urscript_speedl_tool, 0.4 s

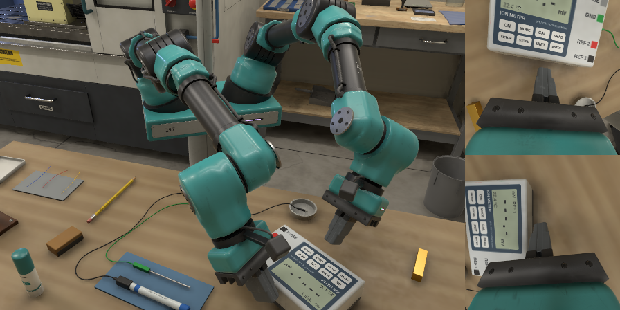R 54 503 381, 45 82 -36, -63 1 -77, 0. L 191 501 501, -44 82 -37, -66 -1 75, 0. Camera 1411, 0 54 84, 100 -1 0

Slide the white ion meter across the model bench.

speedl(in_tool([-0.022, -0.043, 0.027, 0.00, 0.00, 0.00]), a=5) # right
rq_move(255) # right
speedl(in_tool([0.016, 0.001, 0.054, 0.00, 0.00, 0.00]), a=5) # left
rq_move(254) # left
